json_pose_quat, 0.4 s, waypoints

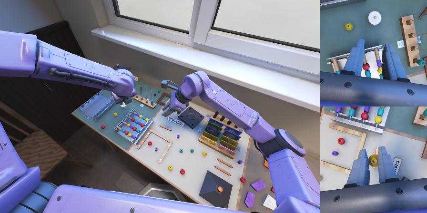R 467 27 148, -2 50 -87, 100 2 -1, 20. L 515 243 145, 35 29 -89, 67 -74 2, 33. Base. Head 7 52. Camera 125 9 626, 61 8 -79, 12 -99 0
{"right": {"position": [0.467, 0.027, 0.148], "rotation": [0.189, -0.677, -0.689, -0.177], "gripper": 0.020}, "left": {"position": [0.515, 0.243, 0.145], "rotation": [0.073, -0.907, -0.352, -0.221], "gripper": 0.033}, "base": [0.000, 0.000, 0.000], "head": [0.123, 0.908]}

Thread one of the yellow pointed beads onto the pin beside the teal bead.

{"right": {"position": [0.549, 0.092, 0.176], "rotation": [0.162, -0.759, -0.598, -0.202], "gripper": 0.000}, "left": {"position": [0.457, 0.320, 0.099], "rotation": [0.056, -0.907, -0.394, -0.137]}, "base": [0.001, 0.000, 0.000], "head": [0.125, 0.908]}
